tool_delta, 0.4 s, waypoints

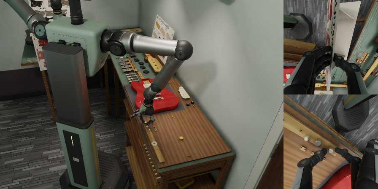R 50 1078 1191, -7 100 4, -84 -8 53, 19, tips 0 -19 145, 23 98 133, 0 18 146, -23 103 129. L -600 721 1793, -3 100 7, -42 -8 91, 0, tips 0 9 144, 23 -6 146, 0 -6 146, -23 -6 146. Base. Camera 1122, 1 59 81, 100 -2 0

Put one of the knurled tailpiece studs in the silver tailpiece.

R500501501500500500481t500507500i500505495m500493500r500500500 L500500499500500500500t500478487i500515492m500513493r500514493 B500500500
